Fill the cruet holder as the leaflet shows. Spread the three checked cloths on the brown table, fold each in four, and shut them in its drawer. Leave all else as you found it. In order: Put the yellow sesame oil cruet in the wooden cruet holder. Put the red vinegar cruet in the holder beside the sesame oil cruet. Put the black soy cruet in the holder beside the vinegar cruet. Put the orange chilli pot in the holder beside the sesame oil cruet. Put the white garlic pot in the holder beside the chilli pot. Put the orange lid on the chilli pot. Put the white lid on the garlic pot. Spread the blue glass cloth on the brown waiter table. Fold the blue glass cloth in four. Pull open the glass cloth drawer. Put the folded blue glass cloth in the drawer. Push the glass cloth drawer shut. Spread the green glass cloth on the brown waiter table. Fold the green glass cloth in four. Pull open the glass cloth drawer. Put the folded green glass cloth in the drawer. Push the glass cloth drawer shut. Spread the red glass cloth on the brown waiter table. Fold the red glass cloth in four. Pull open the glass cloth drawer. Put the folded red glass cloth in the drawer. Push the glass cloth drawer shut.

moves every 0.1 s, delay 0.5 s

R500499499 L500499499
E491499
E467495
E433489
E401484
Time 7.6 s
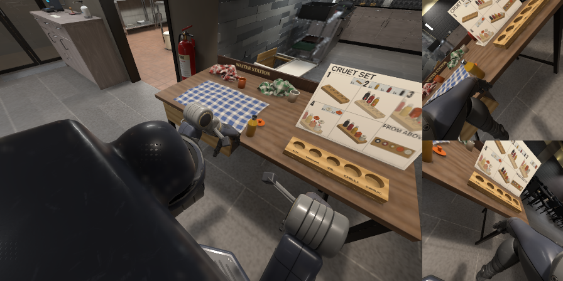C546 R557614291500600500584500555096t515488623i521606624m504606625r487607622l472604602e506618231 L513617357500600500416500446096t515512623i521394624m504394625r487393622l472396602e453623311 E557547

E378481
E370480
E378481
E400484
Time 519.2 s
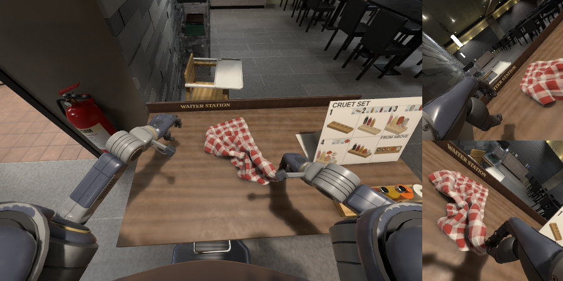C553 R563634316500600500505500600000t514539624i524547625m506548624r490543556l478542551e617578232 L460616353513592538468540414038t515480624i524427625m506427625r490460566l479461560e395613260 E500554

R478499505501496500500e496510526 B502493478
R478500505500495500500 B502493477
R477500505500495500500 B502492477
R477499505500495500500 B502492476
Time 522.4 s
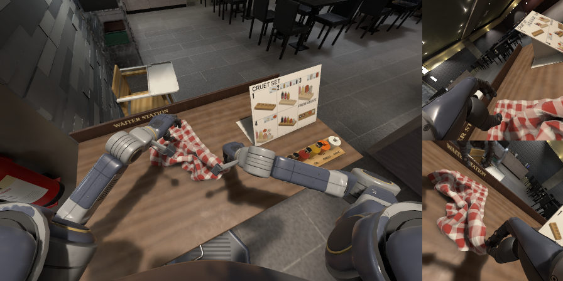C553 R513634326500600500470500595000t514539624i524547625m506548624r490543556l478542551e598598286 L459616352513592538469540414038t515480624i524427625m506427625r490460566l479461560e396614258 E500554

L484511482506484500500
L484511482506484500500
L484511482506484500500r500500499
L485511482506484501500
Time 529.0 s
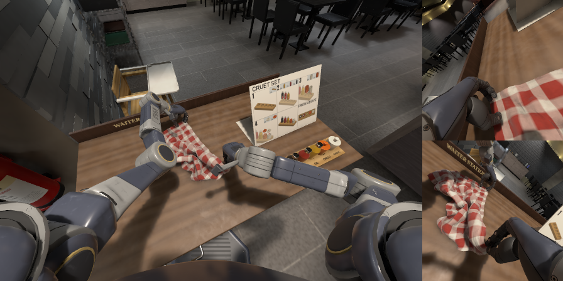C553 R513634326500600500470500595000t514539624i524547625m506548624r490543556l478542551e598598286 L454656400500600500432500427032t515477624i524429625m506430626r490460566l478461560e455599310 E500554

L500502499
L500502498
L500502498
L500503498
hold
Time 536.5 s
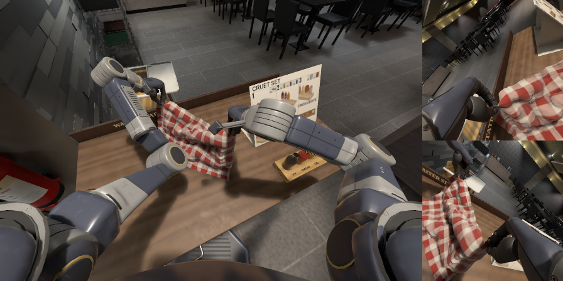C553 R515598339498599512483488598000t514539624i524547625m506548624r490543556l478542551e592582304 L443606386505599510451511413000t511461624i518449625m505449625r490457556l478458551e464598308 E500554

R500487505502501500500 L490482489502495499500
R500486505502502500500 L490482489502495499500
R500486506502502501500 L491482489502495499500
R500487507502502501500 L490483488502495499500
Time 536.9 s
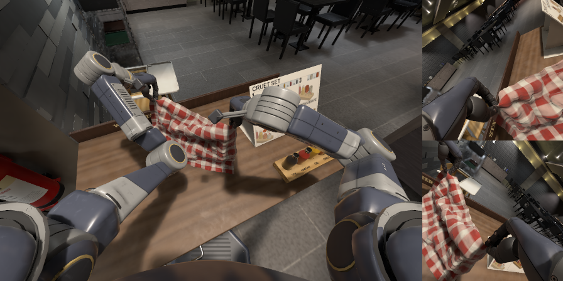C553 R516592342498599515486485598000t514539624i524547625m506548624r490543556l478542551e591579306 L438598381506599513458514410000t511461624i518449625m505449625r490457556l478458551e464596310 E500554

R501487507503502500500e498490504 L490483487502495499500
R500487506503503500500e500488504 L490484487502494499500
R500487506503503500500e498490504 L490485486502493500500
R500486507503503500500 L490485485502492500500
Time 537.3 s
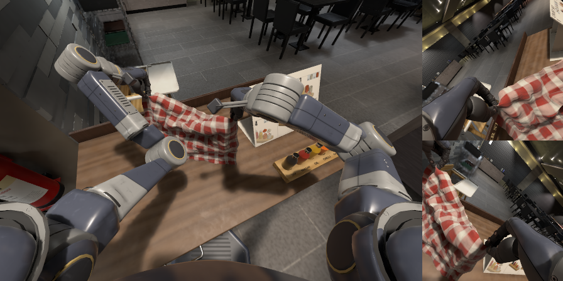C553 R516586345498598518489482598000t514539624i524547625m506548624r490543556l478542551e590576308 L434590377506598517465518408000t511461624i518449625m505449625r490457556l478458551e463594311 E500554

R499487507502502500500 L490486485502492499500
R499487507502502500500 L489486485502493499500
R500488507503503500500 L489486484502493500500
R500487507503503500500 L490486484503493500500
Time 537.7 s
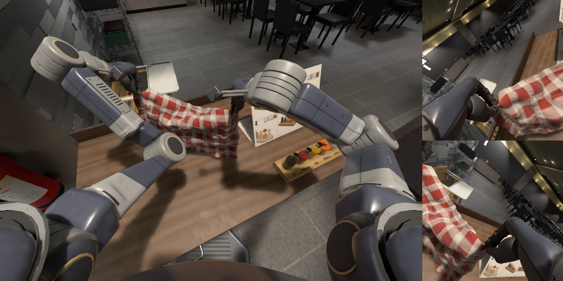C553 R516580349498598521492479597000t514539624i524547625m506548624r490543556l478542551e589572310 L430583373506598520473521406000t511461624i518449625m505449625r490457556l478458551e463592313 E500554

R499487507502503500500 L490487485503493500500
R499489506502502501500 L491488486502493500500e500493504
R499491505502502501500 L492490488501494500500
R500493503502501500500 L495493492501497500500
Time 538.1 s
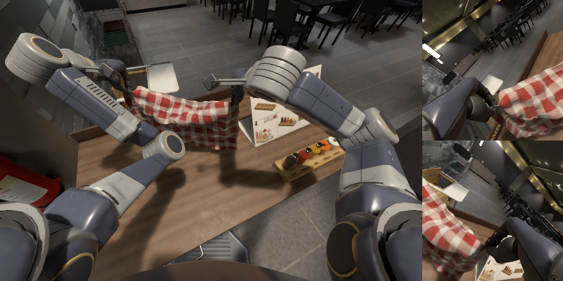C553 R516575353499597525495475597000t514539624i524547625m506548624r490543556l478542551e587568312 L425577367504597524484525404000t511461624i518450625m505449625r490457556l478458551e462590314 E500554

R500495501 L497495495501498500500
R500497500 L499497497
R500499499500501500500
hold
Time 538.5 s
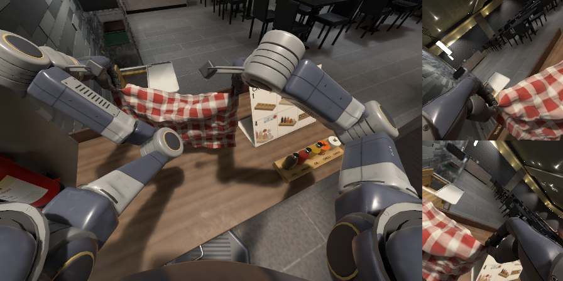C553 R516569356500596528500472596000t514539624i524547625m506548624r490543556l478542551e585565314 L421571361501596528495528404000t511461624i518449625m505449625r490457556l478458551e461588315 E500554

hold
R500499499
hold
hold
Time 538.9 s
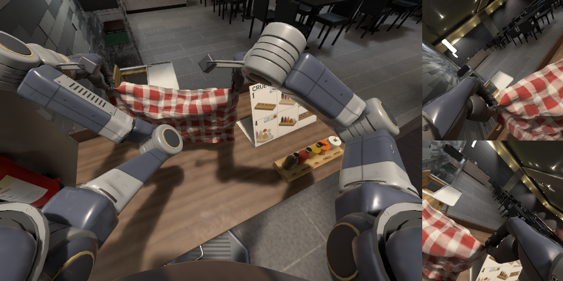C553 R516567358500596529500471596000t514539624i524547625m506548624r490543556l478542551e584564314 L419568358500596529498529404000t511461624i518450625m505449625r490457556l478458551e461586316 E500554

hold
hold
hold
hold
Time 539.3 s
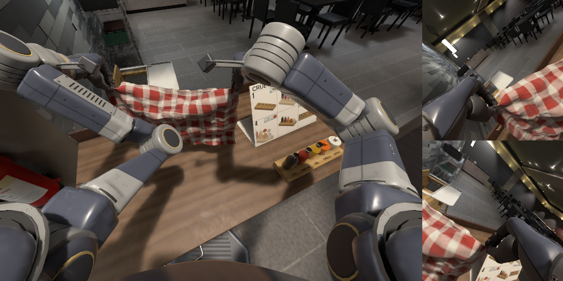C553 R516567358501596529501471596000t514539624i524547625m506548624r490543556l478542551e584564314 L419568358500596529498529404000t511461624i518450625m505449625r490457556l478458551e461586316 E500554

hold
hold
hold
hold
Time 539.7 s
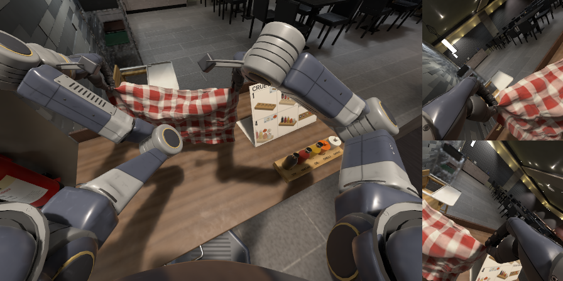C553 R516567358500596529501471596000t514539624i524547625m506548624r490543556l478542551e584564315 L419568358500596529498529404000t511461624i518450625m505449625r490457556l478458551e461586316 E500554

hold
hold
hold
hold
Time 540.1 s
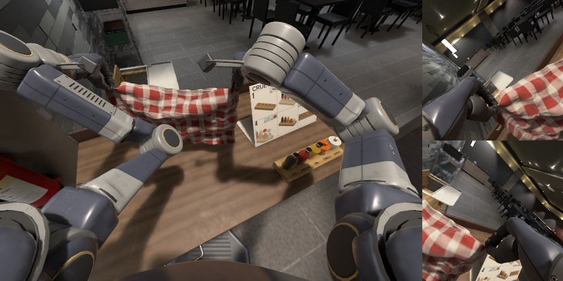C553 R516567358500596529501471596000t514539624i524547625m506548624r490543556l478542551e584564315 L419569358500596529498529404000t511461624i518450625m505449625r490457556l478458551e461586316 E500554

hold
hold
hold
hold
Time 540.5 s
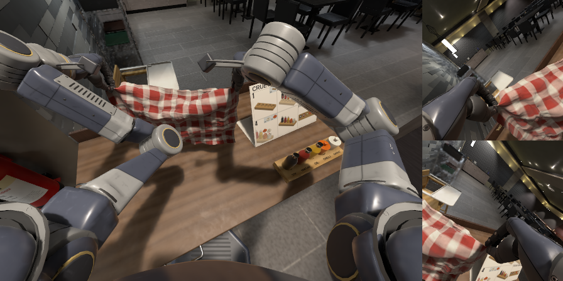C553 R516567358500596529501471596000t514539624i524547625m506548624r490543556l478542551e584564315 L419569358500596529498529404000t511461624i518450625m505449625r490457556l478458551e461586316 E500554

hold
hold
hold
B496499505
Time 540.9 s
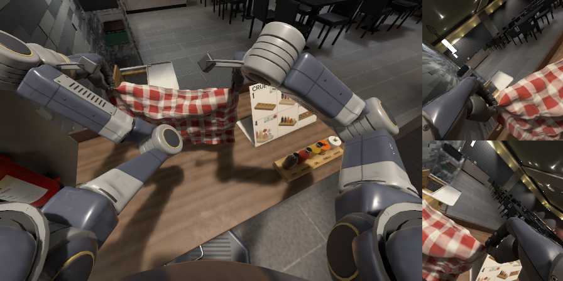C553 R516567358500596529501471596000t514539624i524547625m506548624r490543556l478542551e584564315 L419569358500596529498529404000t511461624i518450625m505449625r490457556l478458551e461586316 E500554

B485496516
B472492531
B460488544
B451485554
L500498495 B444483560
B442482563
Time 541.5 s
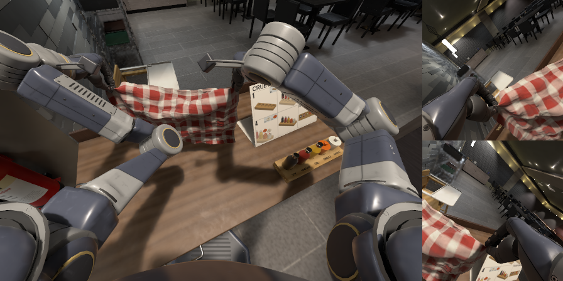C553 R516567358500596529501471596000t514539624i524547625m506548624r490543556l478542551e584563314 L419569358500596529498529404000t511461624i518450625m505449625r490457556l478458551e461586315 E500554

B443482563
B448483559
B454486551
B463489541
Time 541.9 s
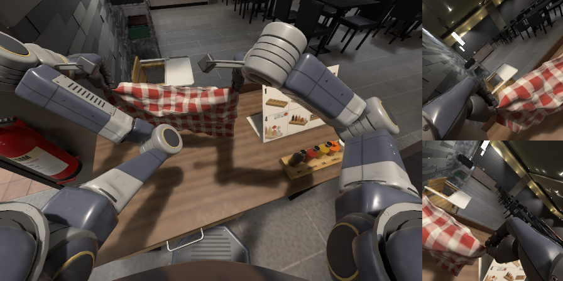C554 R516567357500596529501471596000t514539624i524547625m506548624r490543556l478542551e585563314 L419568357500596529498529404000t511461624i518449625m505449625r490457556l478458551e461586315 E500554

B475493528
B489497514
hold
hold
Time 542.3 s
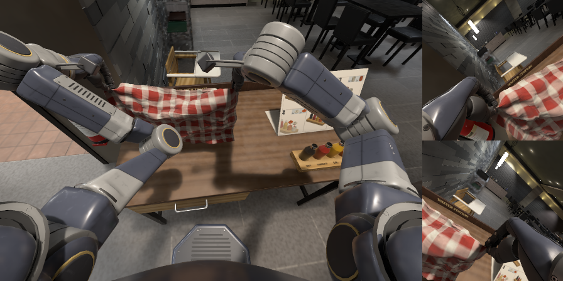C553 R516567358501596530501470596000t514539624i524547625m506548624r490543556l478542551e584564315 L419568359501596530498530404000t511461624i518449625m505449625r490457556l478458551e461587317 E500554

hold
hold
hold
hold
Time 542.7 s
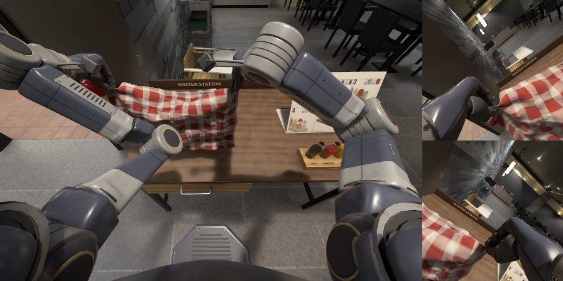C553 R516567359501595530501470595000t514539624i524547625m506548624r490543556l478542551e584564317 L419568359500595530498530405000t511461624i518450625m505449625r490457556l478458551e461587318 E500554

hold
hold
L500500500
hold
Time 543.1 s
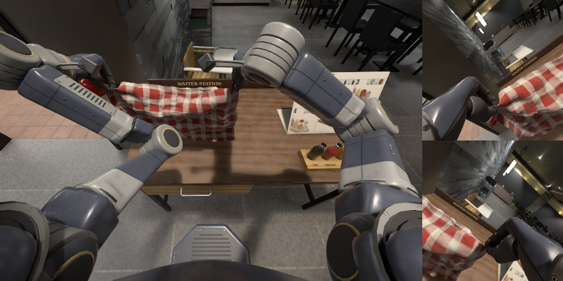C554 R516568358501596529501471596000t514539624i524547625m506548624r490543556l478542551e584564314 L419569358500596529498529404000t511461624i518450625m505449625r490457556l478458551e461587315 E500554

hold
hold
hold
hold
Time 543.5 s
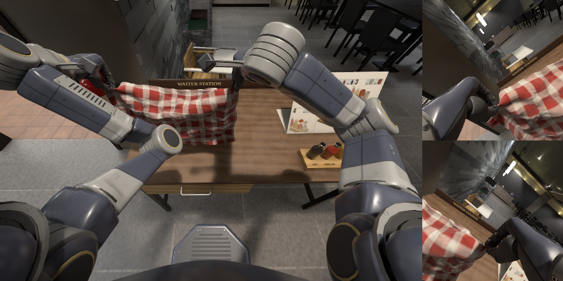C553 R516567358500596529501471596000t514539624i524547625m506548624r490543556l478542551e584564315 L419569359500596529498529404000t511461624i518450625m505449625r490457556l478458551e461587316 E500554

hold
hold
hold
hold
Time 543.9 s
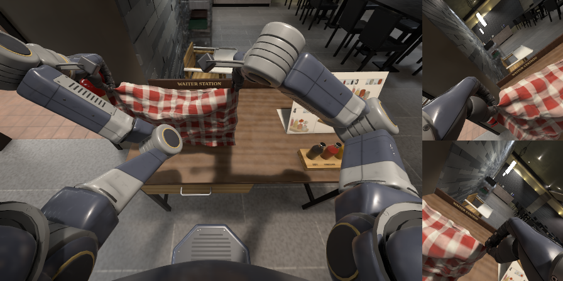C553 R516567358500596529501471596000t514539624i524547625m506548624r490543556l478542551e584564315 L419569358500596529498529404000t511461624i518450625m505449625r490457556l478458551e461587316 E500554

hold
hold
hold
hold
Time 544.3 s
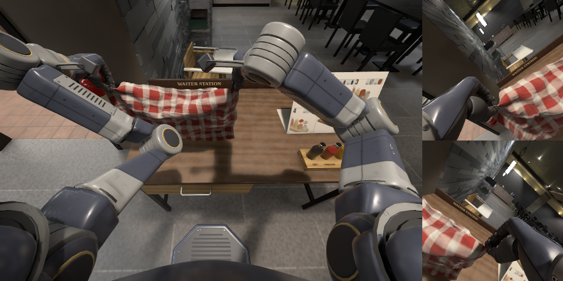C553 R516567358500596529501471596000t514539624i524547625m506548624r490543556l478542551e584564314 L419569358500596529498529404000t511461624i518450625m505449625r490457556l478458551e461586316 E500554

hold
hold
hold
hold
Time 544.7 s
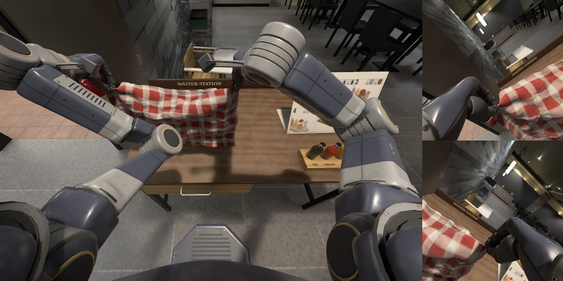C553 R516567358500596529501471596000t514539624i524547625m506548624r490543556l478542551e584564315 L419569358500596529498529404000t511461624i518450625m505449625r490457556l478458551e461586316 E500554

hold
hold
hold
hold
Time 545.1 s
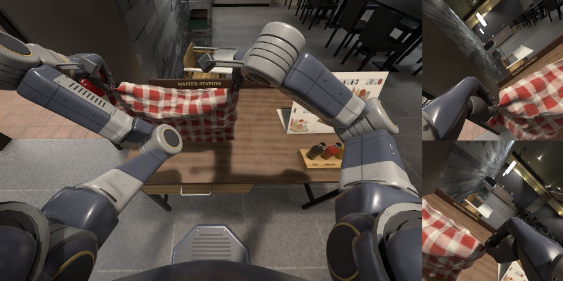C553 R516567358500596529501471596000t514539624i524547625m506548624r490543556l478542551e584564315 L419569358500596529498529404000t511461624i518450625m505449625r490457556l478458551e461586316 E500554

hold
hold
hold
hold
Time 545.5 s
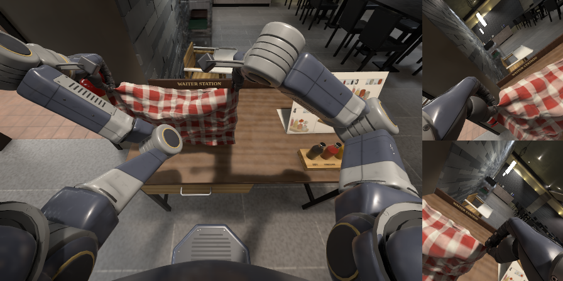C553 R516567358500596529501471596000t514539624i524547625m506548624r490543556l478542551e584564315 L419569358500596529498529404000t511461624i518450625m505449625r490457556l478458551e461586316 E500554

hold
hold
hold
hold
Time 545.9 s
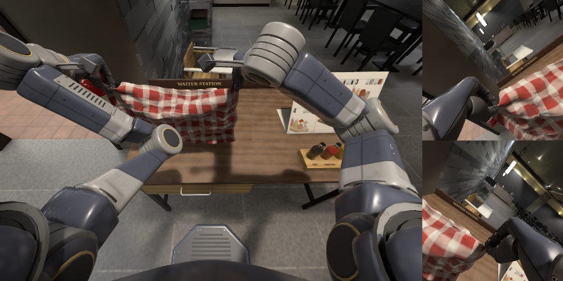C553 R516567358500596529501471596000t514539624i524547625m506548624r490543556l478542551e584564315 L419569358500596529498529404000t511461624i518450625m505449625r490457556l478458551e461586316 E500554

hold
hold
hold
hold
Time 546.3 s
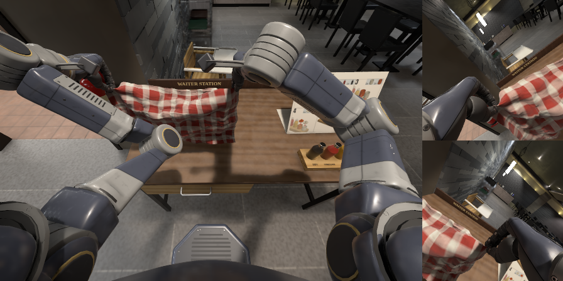C553 R516567358500596529501471596000t514539624i524547625m506548624r490543556l478542551e584564315 L419569358500596529498529404000t511461624i518450625m505449625r490457556l478458551e461586316 E500554

hold
hold
hold
hold
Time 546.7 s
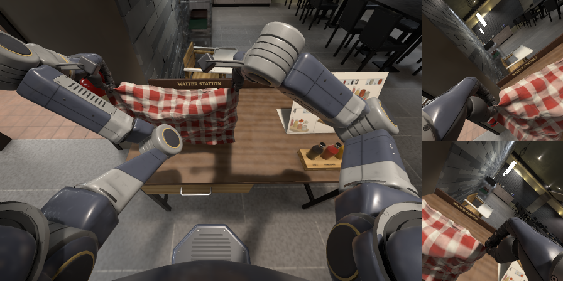C553 R516567358500596529501471596000t514539624i524547625m506548624r490543556l478542551e584564315 L419569358500596529498529404000t511461624i518450625m505449625r490457556l478458551e461586316 E500554

hold
R502500497 L502500498
R505500496 L504500496
R508500495e509500495 L508500494
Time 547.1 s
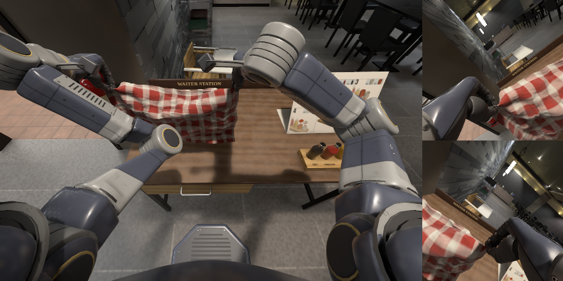C553 R516567358500596529501471596000t514539624i524547625m506548624r490543556l478542551e584564315 L419569358500596529498529404000t511461624i518450625m505449625r490457556l478458551e461586316 E500554

R511501493e514496492 L510501493e512500496
R514502491499500500500e518494490 L512501492499500500500e518497496
R515502491e517498489 L514501491e519497495
R515502491 L514501490499499500500e519498494
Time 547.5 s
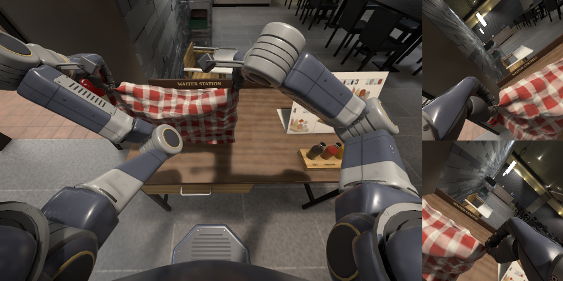C553 R516567357501596529501471596000t514539624i524547625m506548624r490543556l478542551e585564314 L419569358500596529498529404000t511461624i518450625m505449625r490457556l478458551e461587316 E500554

R515503491499499500500 L514502491e517499493
R514503491 L514502491e516499492
R514501491e516498487 L513501491499500500500e516500492
R514502491499500500500e519492484 L513501491e515500492
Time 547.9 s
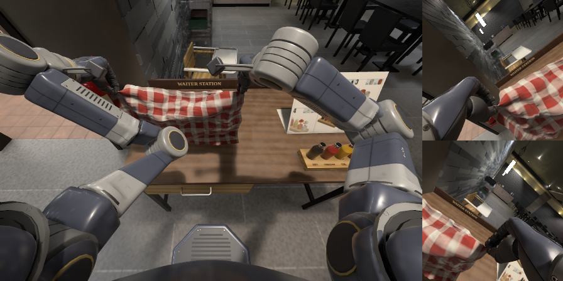C553 R520568356500596529501471596000t514539624i524547625m506548624r490543556l478542551e590562311 L423569356500596529498529404000t511461624i518450625m505449625r490457556l478458551e466587314 E500554

R514502491e517497485 L513502490e514501491
R514502491e513504486 L513502491e515502490
R514502491499500500500 L513501491499500500500e517499490
R515502491 L513501491e520496489
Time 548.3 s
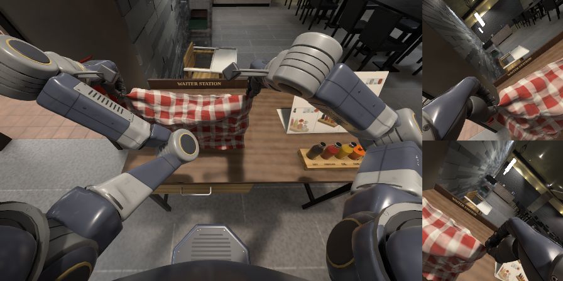C553 R527569352500596528501472596000t514539624i524547625m506548624r490543556l478542551e596564306 L430570352500596528499528404000t511461624i518450625m505449625r490457556l478458551e474586311 E500554

R515502491 L513501491e522494487
R514502491 L513502491499499500500e522494485
R513502491499500500500 L513502491e522494483
R514502491 L513501491e521494482
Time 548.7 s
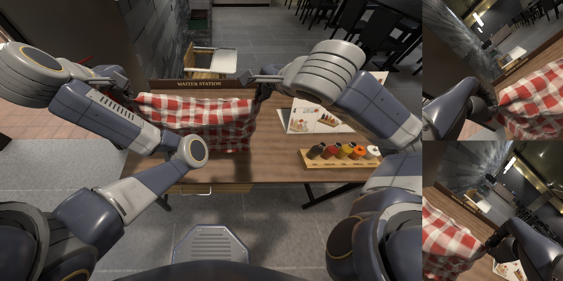C553 R534571348500596527501473596000t514539624i524547625m506548624r490543556l478542551e603564299 L436571349500596527499527404000t511461624i518450625m505449625r490457556l478458551e480586308 E500554

R514502492 L512501491e520494482
R512501493 L511502492499500500500e516495484
R509501493499500499500 L509501493e512497487
R506501495 L506500495e509497489
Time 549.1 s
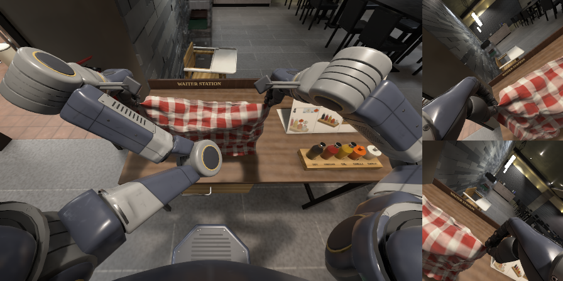C553 R540572345500596526501474596000t514539624i524547625m506548624r490543556l478542551e608567293 L442572345500597526499526403000t511461624i518450625m505449625r490457556l478458551e489584302 E500554

R503500497 L502500497e508496492
L500500498
R500499498
hold
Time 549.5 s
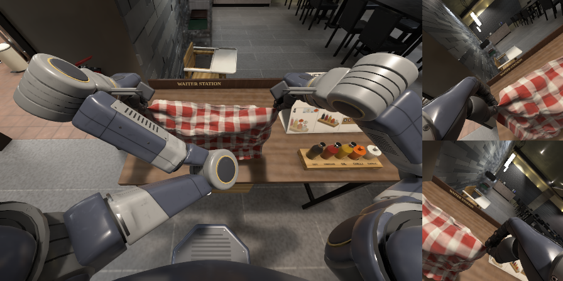C553 R547573341500597526501474597000t514539624i524547625m506548624r490543556l478542551e611570286 L448573342500597525499525403000t511461624i518450625m505449625r490457556l478458551e498581294 E500554

hold
hold
hold
R498499499 L499500498
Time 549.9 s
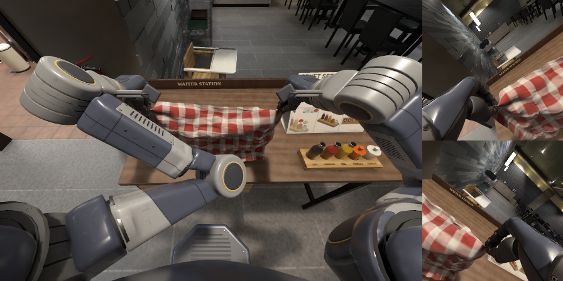C553 R549573340501597525501475597000t514539624i524547625m506548624r490543556l478542551e613571284 L449573340500597525499525403000t511461624i518450625m505449625r490457556l478458551e501580291 E500554

L498501498
hold
hold
hold
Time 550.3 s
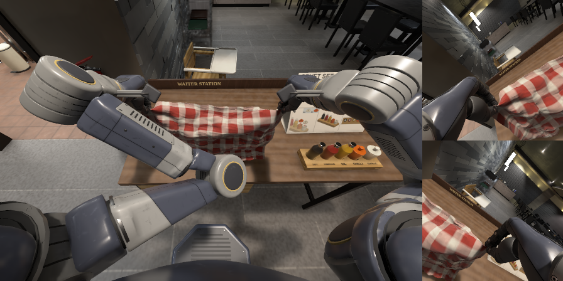C553 R549573340501597525501475597000t514539624i524547625m506548624r490543556l478542551e613571283 L450573340500597525499525403000t511461624i518450625m505449625r490457556l478458551e501580291 E500554

hold
hold
hold
R498502500 L499502500e503498496
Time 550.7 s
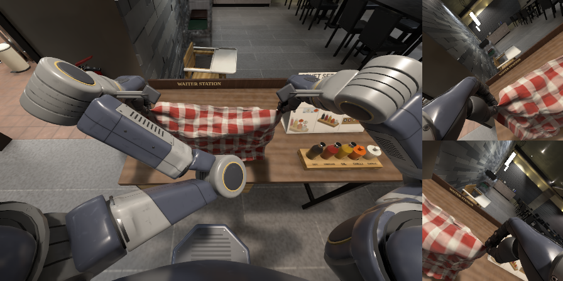C553 R549573340501597525501475597000t514539624i524547625m506548624r490543556l478542551e613571284 L449573340500597525499525403000t511461624i518450625m505449625r490457556l478458551e501580291 E500554

R498506501500499500500 L499506502500500499500e505498494
R499511503 L498510504e506499492
R499514505 L498514505e504504491
R499515507501500501500 L499516507e501510491
R499516509 L498517510500499500500
R499516512 L498516512
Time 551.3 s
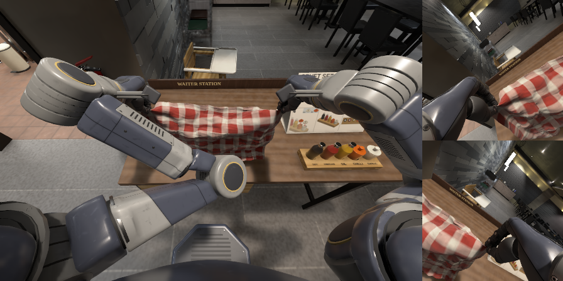C553 R549574340501597525501475597000t514539624i524547625m506548624r490543556l478542551e613572284 L449574340500597525499525403000t511461624i518450625m505449625r490457556l478458551e501580290 E500554

R499514514 L499514514
R499512515 L499513516
R499512516 L499512516
R498512516 L499512516
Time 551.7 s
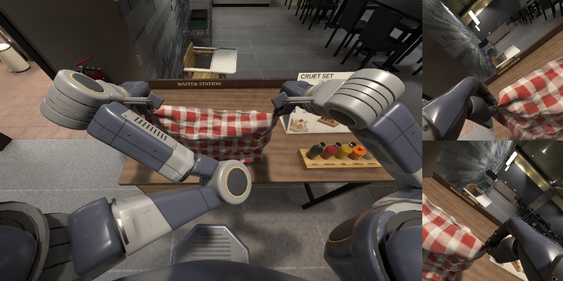C553 R549580343500597525500475597000t514539624i524547625m506548624r490543556l478542551e612577281 L449580343500597525499525403000t511461624i518450625m505449625r490457556l478458551e503582287 E500554

R498512516 L499512516
R499511517e497502503 L498512516e493510502
R499511517 L498512517
R499511516 L499512517
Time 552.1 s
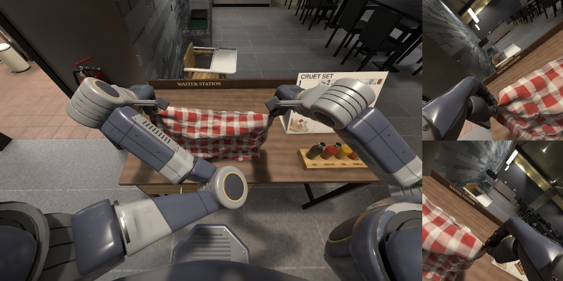C553 R549587349499597525500475597000t514539624i524547625m506548624r490543556l478542551e611582280 L449587350500597524500524403000t511461624i518450625m505449625r490457556l478458551e501587285 E500554

R499512516 L499512516
R499512516 L499512515
R499512516 L499513515
R499513515 L499513516
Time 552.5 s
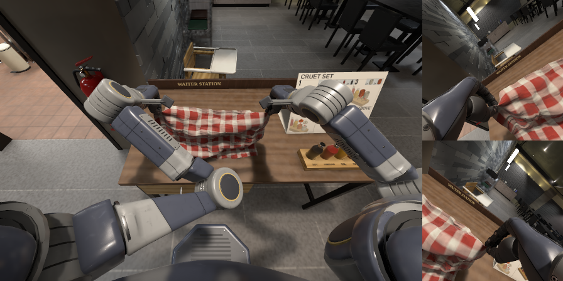C553 R549592357499597525500475597000t514539624i524547625m506548624r490543556l478542551e609584281 L449592358500597524500524403000t511461624i518450625m505449625r490457556l478458551e499590285 E500554

R499513515 L499513516
R499513515 L499513515
R499513515e496501506 L499514515e497501504
R499513515 L499514515
